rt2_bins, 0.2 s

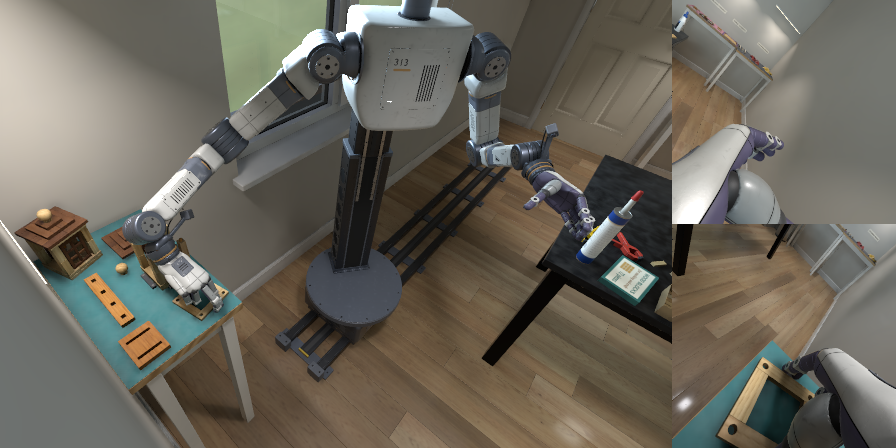R 390 -578 14, 0 0 -100, 67 74 0, 96, tips 15 -12 123, 24 104 125, 6 106 125, -10 40 66, -21 39 60. L 528 206 319, 69 -71 -13, -72 -69 -1, 96, tips 15 12 123, 21 -106 124, 4 -106 125, -13 -107 122, -28 -104 102. Base. Camera 971 -423 815, -68 21 -70, 22 97 8

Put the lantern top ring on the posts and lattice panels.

0 128 128 128 128 128 128 0 128 129 128 128 125 128 128 125 128 128 128 128 128 128 128 128 128 128 128 128 128 0 128 128 128 128 128 128 128 128 128 128 128 128 128 128 128 128 128 128
